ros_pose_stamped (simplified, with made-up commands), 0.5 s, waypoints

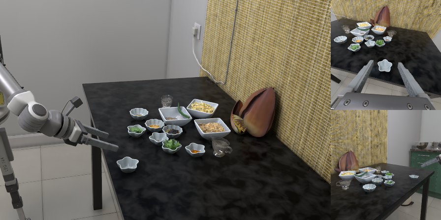R 545 468 125, -12 86 -50, 99 14 0, 72. Camera 1501 261 713, -83 34 -44, 34 94 6
pose: {position: {x: 0.5447, y: 0.4676, z: 0.1252}, orientation: {x: -0.568, y: -0.653, z: -0.330, w: 0.377}}
gripper: {position: 0.0718}

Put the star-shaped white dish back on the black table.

pose: {position: {x: 0.5447, y: 0.4676, z: 0.1272}, orientation: {x: -0.568, y: -0.653, z: -0.329, w: 0.377}}
